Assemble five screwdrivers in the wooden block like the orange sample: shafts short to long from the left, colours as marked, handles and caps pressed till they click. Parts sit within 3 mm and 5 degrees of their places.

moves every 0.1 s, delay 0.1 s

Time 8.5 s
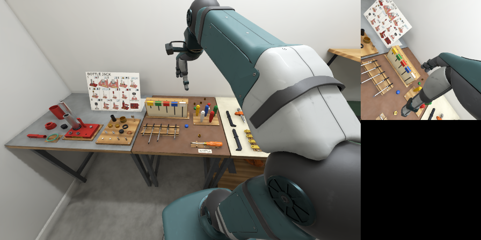C544 R500563368499600500475500597096t515488623i521606624m504606625e534539260 E485544

hold
R500499500
R500495500e500495500
R500490500e500489500
R500485500e500484500
R500481500e500481500
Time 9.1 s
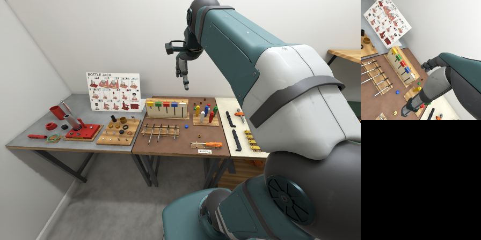C544 R500562368499600500475500597096t515488623i521606624m504606625e534539260 E485544

R500477500e500479501
R500474500e500479502
R500476500e500480501
R500480500e500480500
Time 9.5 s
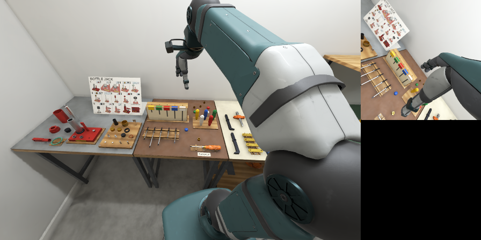C544 R500561367499600500475500597096t515488623i521606624m504606625e534539260 E485544

R500481500e500480500
R500480500e500480500
R500480500e500480500
R500480500e500480500
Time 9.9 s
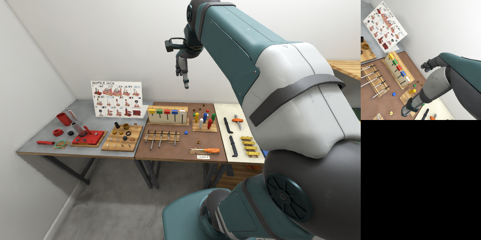C544 R500561367499600500475500597096t515488623i521606624m504606625e534539260 E485544

R501481500e500480500
R501480500e500480500
R500480500e500480500
R500481500e500480500
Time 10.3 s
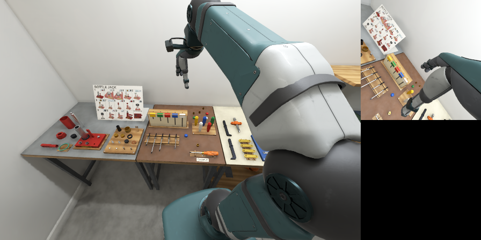C544 R500561367499600500475500597096t515488623i521606624m504606625e534539260 E485544

R500481500e500480500
R500480500e500480500
R500479500e500480500
R500480500e500480500
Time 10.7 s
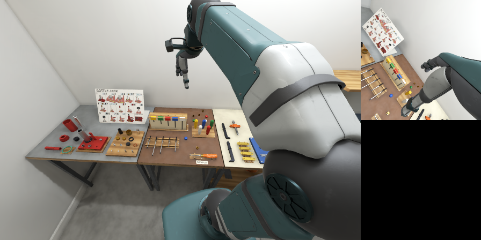C544 R500561367499600500475500597096t515488623i521606624m504606625e534539260 E485544

R500481500e500480500
R500481500e500480500
R500480500e500480500
R500480500e500480500
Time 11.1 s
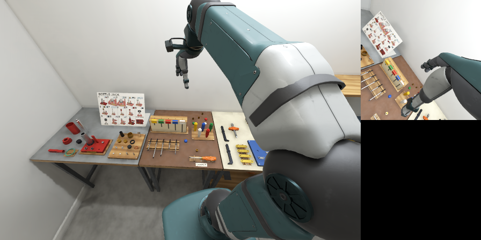C544 R500561367499600500475500597096t515488623i521606624m504606625e534539260 E485544

R500481500e500480500
R500483500e500480499
R500487500e501481498
R500492500e500488498
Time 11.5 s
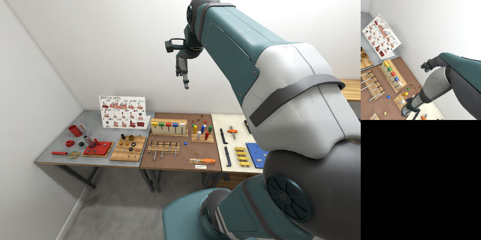C544 R500562367499600500475500597096t515488623i521606624m504606625e534539260 E485544

hold
hold
hold
hold
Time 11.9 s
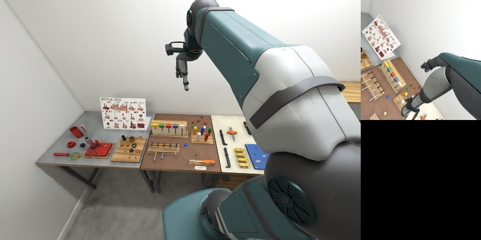C544 R500563367499600500475500597096t515488623i521606624m504606625e534539260 E485544

B499500502
B491500513
B480499530
B468499547
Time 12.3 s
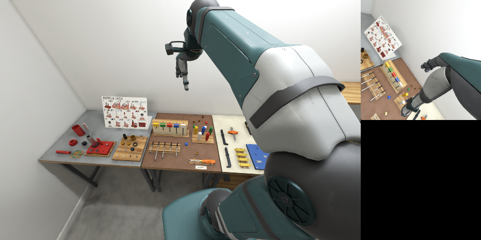C545 R500563367499600499475500597096t515488623i521606624m504606625e534539259 E485544

R500498495 B460498557
B457498562
B459498560
B464498553
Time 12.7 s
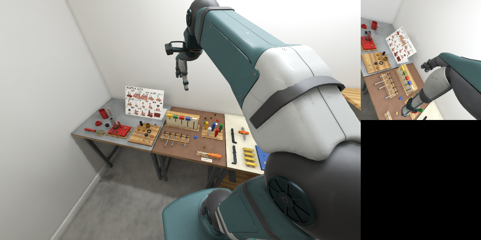C544 R500563367499600500475500597096t515488623i521606624m504606625e534539262 E485544

B473499541
B484499522
R500501504 B492500506
R500501504 B488500499
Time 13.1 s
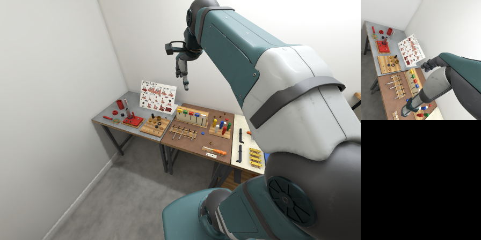C544 R500563368499600500475500597096t515488623i521606624m504606625e534539260 E485544

B474500499
B459500500
R502497493 B449500499
B444500499
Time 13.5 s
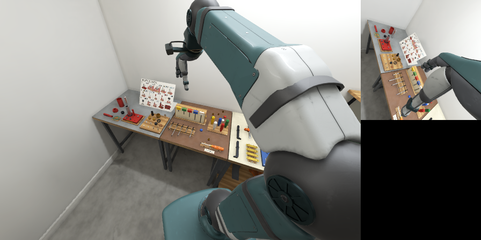C544 R500563368499600500475500597096t515488623i521606624m504606625e533539263 E485544

B442500499
B445500500
B452500500
B462500500
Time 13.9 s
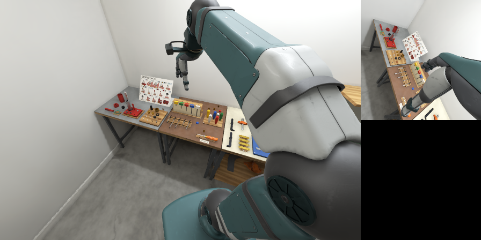C544 R500563368499600500475500597096t515488623i521606624m504606625e533539263 E485544

B476500500
B491500499
B503500494
B512500485
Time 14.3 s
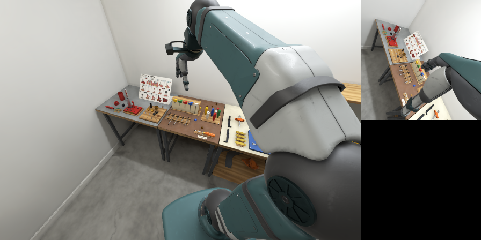C544 R500563368499600500475500597096t515488623i521606624m504606625e534539260 E485544

B519499473
R501500501 B526499462
B532498453
B538498445
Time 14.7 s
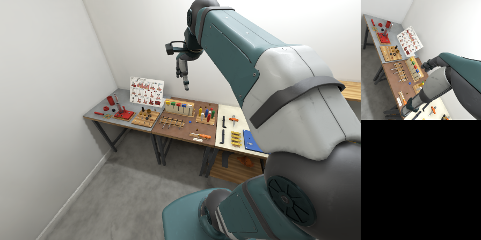C544 R500563368499600500475500597096t515488623i521606624m504606625e534539258 E485544

B543497438
B547497432
R501500501 B550496427
B552496424
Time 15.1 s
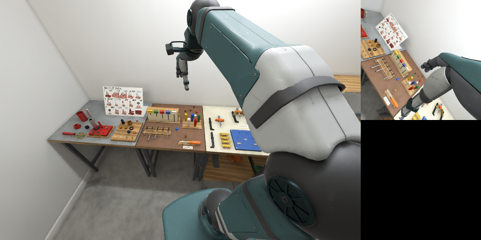C544 R500563368499600500475500597096t515488623i521606624m504606625e534539260 E485544

B553496425
B552496426
B550496427
B547497431
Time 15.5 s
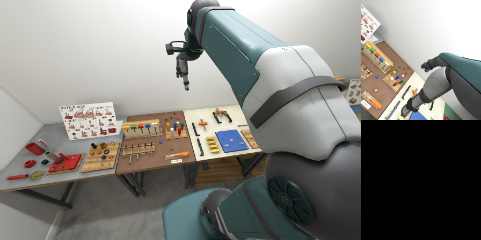C544 R500563367499600500475500597096t515488623i521606624m504606625e535539257 E485544

B544497437
B539497443
B533498452
B526498463
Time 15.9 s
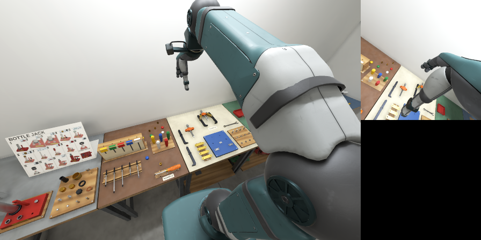C544 R500563367499600500475500597096t515488623i521606624m504606625e534539257 E485544

B520499473
B512499483
R499500499
hold
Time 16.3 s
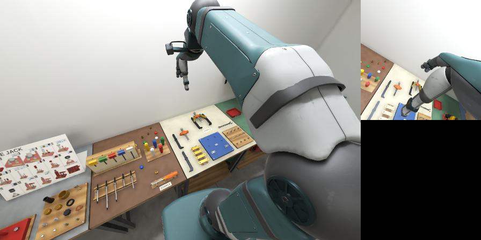C544 R500563367499600500475500597096t515488623i521606624m504606625e534539259 E485544

hold
hold
hold
hold
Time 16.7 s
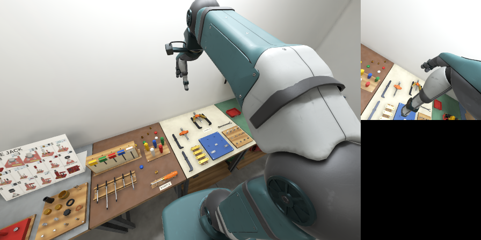C544 R500563367499600500475500597096t515488623i521606624m504606625e534539259 E485544

hold
hold
hold
B500500500 E508503
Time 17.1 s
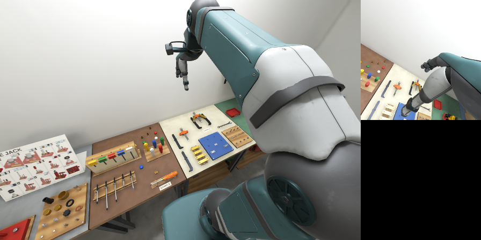C544 R500563368499600500475500597096t515488623i521606624m504606625e534539260 E485544

E532511
E564522
E595532
E612538
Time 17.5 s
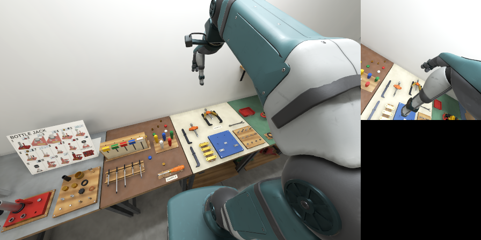C548 R522562366499600500491500600096t515488623i521606624m504606625e538538254 E495547

E612538
E593532
E559521
hold
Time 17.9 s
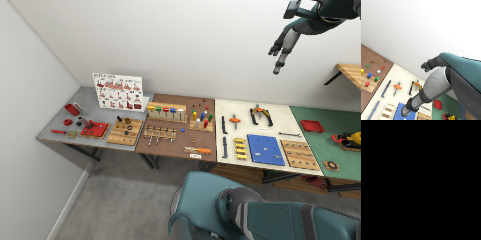C557 R583558340499600501538500593096t515488623i521606624m504606625e545534233 E522557

hold
hold
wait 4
Ri499500500m500495500
Ri497500500m500471496
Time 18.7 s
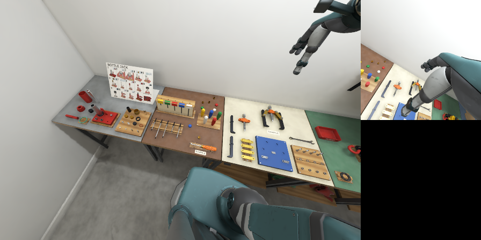C558 R587558337499600501541500591096t515488623i521606624m504606625e545534231 E525558

Ri495500500m501446477
Ri495500500m502447460
Rm502468455
Rm501489471
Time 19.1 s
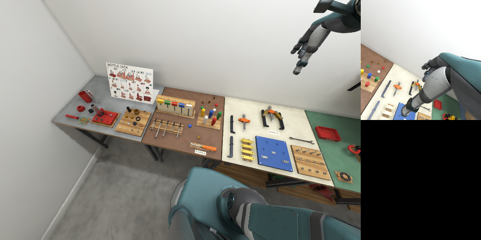C558 R587558337499600501541500591077t515488623i517605624m505554604e545534231 E525558

Rm500499489
Rm500500496
hold
hold
hold
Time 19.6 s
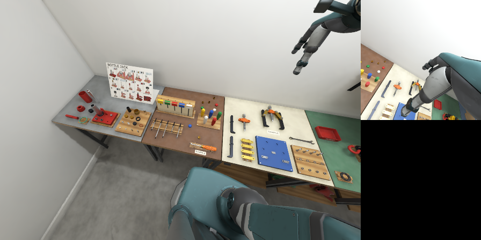C558 R587558337499600501541500591072t515488623i515605624m506544574e545534231 E525558

hold
R494506513499495499500t500509502i500485502
R487513528498490498500t500512501i500483498
R481519538497487497500t500512501i500485496
R477521541497486497500t500510498i500488485
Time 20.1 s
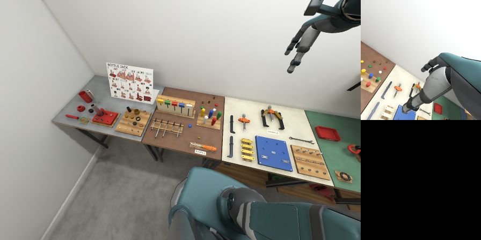C558 R584561342501600499534501594058t515495625i515592625m506544574e547534236 E525558

R472522540497485497500t500510493i501489485
R469523539498485497500t500512485i501490489
R467525538498486497500t500510484i501490495
R466526536498486497500t501511488i501491499
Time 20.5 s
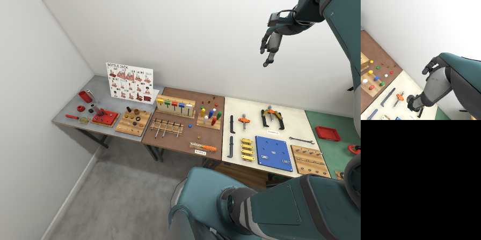C558 R574570359506600495513505599035t516510618i516577609m506544574e551534248 E525558

R464526533498486497500t501511495i501489500
R462526530499486497500t501510498i500495500
R461528528499486497500t501510500i501495500
R460528526499486497500t501507500
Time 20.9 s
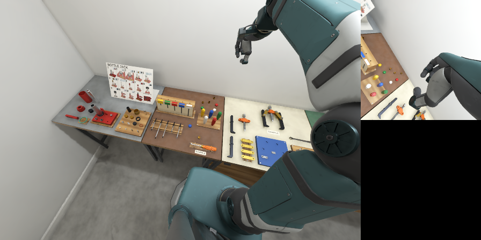C558 R560582374513599493492508599017t517523607i517566608m506544574e551536261 E525558

R460529524498487497500
R459529522499487497500t500501498i501493497m500500499
R458530519499487497500t500499500i500499500m500499500
R457530517499488497500t500504498i501494498m500500499
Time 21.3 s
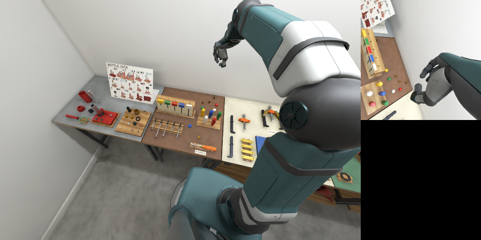C558 R543595385519598493472512595008t518530606i518562607m506544574e548541273 E525558

R457530515499488498500t501514494i502489494m500500497
R457531513499488497500t500501501i499503501m500500501
R457532511499488497500
R457532509500488497500m500500502
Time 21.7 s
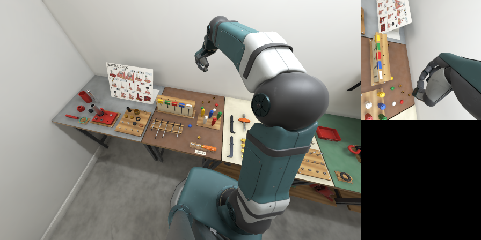C558 R525608392524597495455516588000t518538603i519554604m506543572e542546284 E525558

R457532506500488498500t500497501
R457533504499488497500
R457533502500488497500
R458534500500489498500
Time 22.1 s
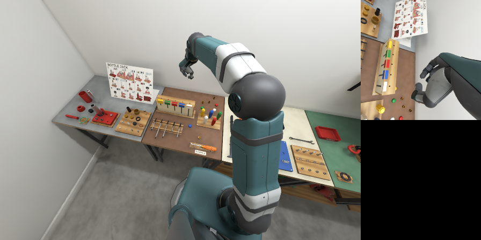C558 R507622396529596499440519578007t518531607i518563608m506543574e535553292 E525558

R458533498500489498500
R458534497500489498500
R459535495500489497500
R460535493500489497500
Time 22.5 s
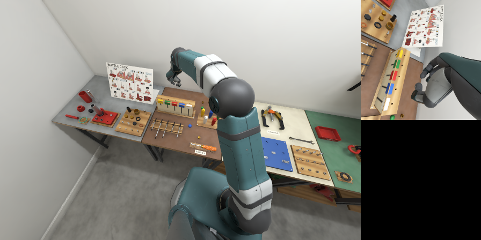C558 R489637396533594504428522566007t518531606i518563608m506543574e526560297 E525558

R461535491500489498500
R462536489500489498500
R462537488500489498500
R464537487500489498500
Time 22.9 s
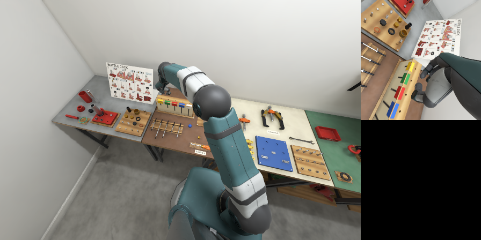C558 R472653393536593509419526553007t518531606i518563608m506543574e517569301 E525558

R465538485500489498500
R467538483500489498500
R468539482500490498500
R469540481500490498500
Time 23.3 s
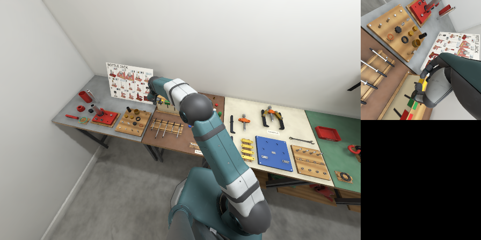C558 R457670387537592515413529539007t518531606i518563608m506543574e508578303 E525558

R472541481500490498500
R475542480500490498500
R479543481500492498500
R484542483500493499500
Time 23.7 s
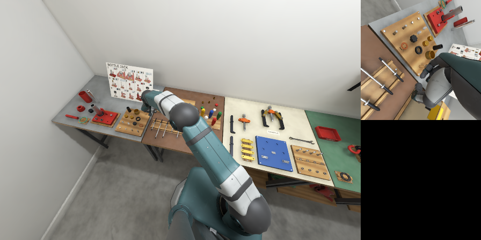C558 R445688379538590521409533525007t518531606i518563608m506543574e500589303 E525558

R492534489501495499500
R499525494
R501513498
hold
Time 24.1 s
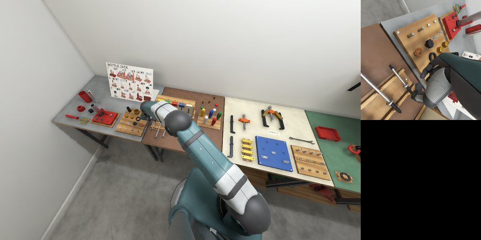C558 R441704374538589524408534518007t518531606i518563608m506543574e496598303 E525558

hold
hold
hold
R504510504501499500500
R509519509
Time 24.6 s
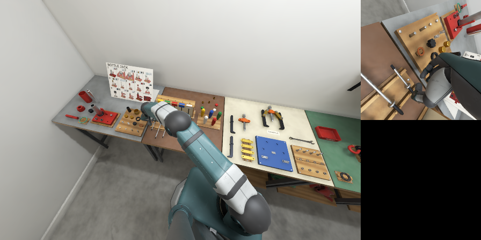C558 R441705374538589524408534518007t518531606i518563608m506543574e495599303 E525558

R511523510501499500500
R510521508502500500500
R508517506
R506512504
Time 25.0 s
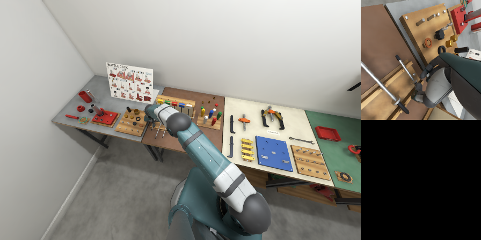C558 R445714378538589526408534518007t518531606i518563608m506543574e497605306 E525558

R503507502
hold
hold
Rt500505500i501495500
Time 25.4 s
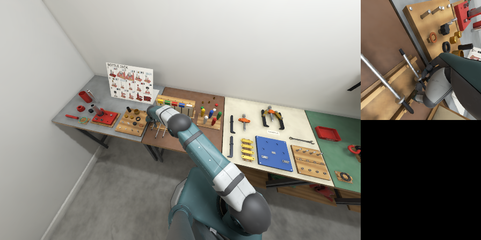C558 R446717379538589526408534519007t518531606i518563608m506543574e497608307 E525558

hold
Ri501495500
Rt500498500i500495500
Ri500495500
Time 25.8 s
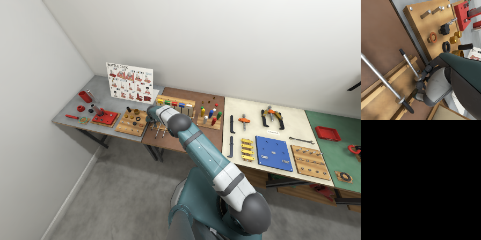C558 R446717379538589526408534519001t518535607i519558608m506543574e497608307 E525558

Ri500495500
Ri500499500
Rt500503499i500498499m500500499
Rt501505498i501497498m500500497
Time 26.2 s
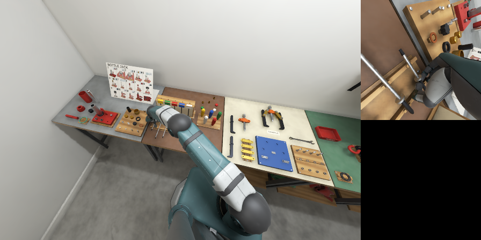C558 R446717379538589526408534519001t518533607i519554608m506543574e497608307 E525558

hold
Ri501497498m500500497
Rt500504499i500496498m500500497
Rm500500497
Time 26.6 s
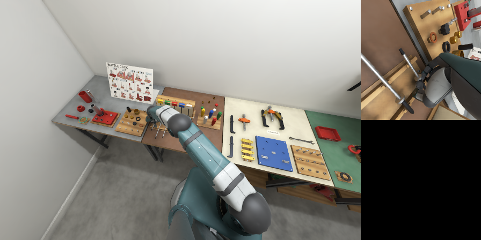C558 R446717379538589526408534519000t518535606i519553608m506543570e497608306 E525558

R500498500t500503499m500500497
R498492501t500502499i500498499m500500497
R495484500m500501498
R493473498502498501500m500501500
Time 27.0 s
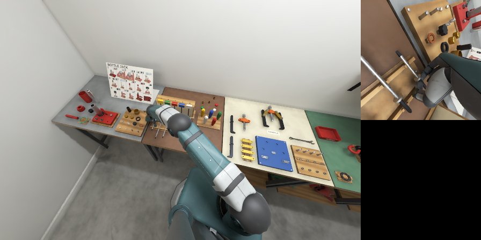C558 R446715379538589526408534519000t518535606i519553608m506544567e497607306 E525558

R494463496505496502500t500501499i500498499m500500502
R500456497509495504500
R507454500512495506500m500500502
R513458507514496506500t500501500i500498499m500500502
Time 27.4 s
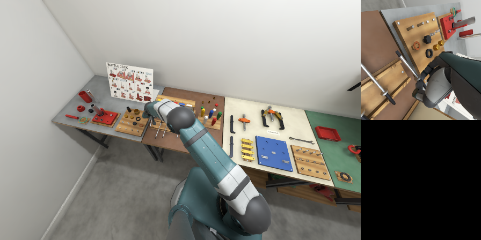C558 R444698379532587538405528516000t518535606i519554608m507544568e498593303 E525558

R517463514515497506500
R518468517516497505500m500500502
R518471518517497505500
R518473519517498505500
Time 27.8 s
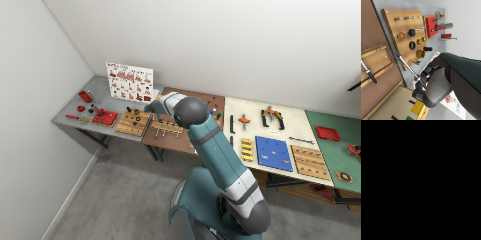C558 R451681386521576562402514516000t518534607i519554608m507544570e506575299 E525558

R518474520517499504500
R519474520517499503500
R519475521517500503500
R521476524517501502500
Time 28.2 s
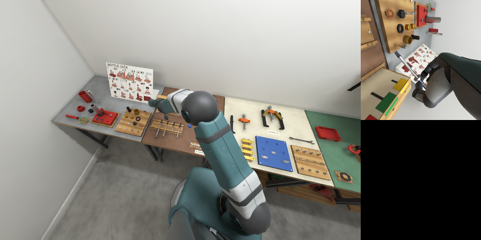C558 R458670394517561578402505517000t518534607i519554608m507544570e511571299 E525558

R523477527517501502500
R524478530516503501500
R525482531514503501500
R521488527510503500500
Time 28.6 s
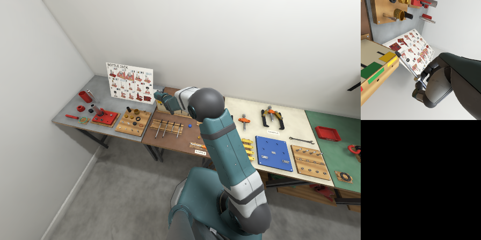C558 R468659407518541590402498520000t518534607i519554608m507544570e515571301 E525558

R517494520505503500500
R510498511
hold
hold
